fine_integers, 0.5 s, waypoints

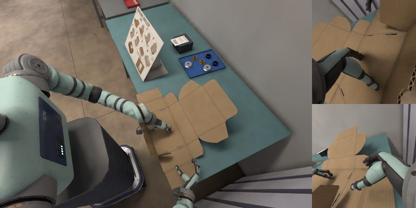R 471 -215 840, 6 91 -42, 100 -8 -4, 70, tips 13 -2 105, 18 80 105, 3 80 105. L 437 -2 797, -3 2 -100, -88 48 3, 81, tips 13 10 103, 18 -89 104, 4 -88 106. Base. Camera 323 -265 1589, 17 47 -87, 92 -39 -3
47089,-21542,84032,-15968,-14414,-9883,6975,1273,-206,10481,1799,8021,10520,327,8035,10507,43679,-201,79658,15958,-26909,-476,8060,1251,1028,10293,1788,-8911,10424,355,-8799,10558,0,0,0

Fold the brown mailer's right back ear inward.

50037,-21391,83352,-17369,-11957,-7572,7014,1284,-176,10445,1797,8026,10516,328,8053,10508,43506,-27,78795,15807,-26717,-943,8060,1254,1040,10289,1783,-8947,10437,452,-8312,10655,5,-1,1
